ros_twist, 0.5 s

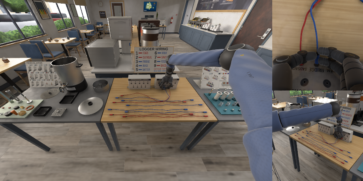R 981 -326 35, 5 0 -100, -2 100 0, 1, tips 0 -14 159, 15 9 160, -15 12 161. Base. Camera 143 -6 711, 77 0 -64, 0 -100 0

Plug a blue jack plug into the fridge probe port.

twist: {linear: {x: 0.022, y: 0.000, z: -0.002}, angular: {x: 0.00, y: 0.00, z: 0.00}}
gripper: {position: 0.000}
thumb: {thumb_x: 0.000, thumb_y: 0.000, thumb_z: 0.000}
index: {index_x: 0.000, index_y: 0.000, index_z: 0.000}
middle: {middle_x: 0.000, middle_y: 0.000, middle_z: 0.000}
cmd_vel: {linear: {x: 0.000, y: 0.000}, angular: {z: 0.000}}
